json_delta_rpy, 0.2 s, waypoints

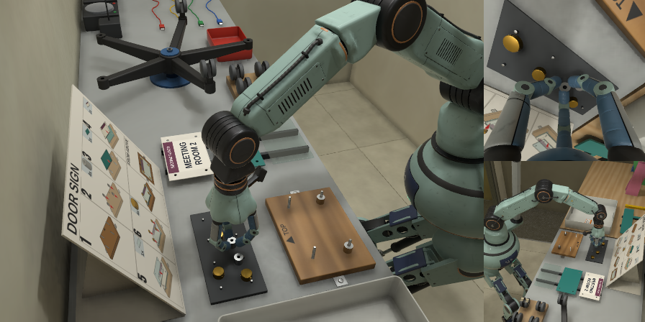R 450 400 43, 0 0 -100, -53 85 0, 12, tips 0 -14 146, 13 8 146, -12 6 146. Base. Camera 330 965 724, 14 -76 -64, -98 -18 1

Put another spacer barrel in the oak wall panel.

{"arm": {"position": {"x": -13.8, "y": -18.9, "z": 36.0}, "grip": 0.00, "thumb": {"thumb_x": 0.0, "thumb_y": 8.1, "thumb_z": -3.7}, "index": {"index_x": -11.1, "index_y": -6.5, "index_z": -5.7}, "middle": {"middle_x": 10.1, "middle_y": -4.8, "middle_z": -5.1}}, "base": {"forward": -0.2, "left": 0.1, "turn_left": 0.0}}
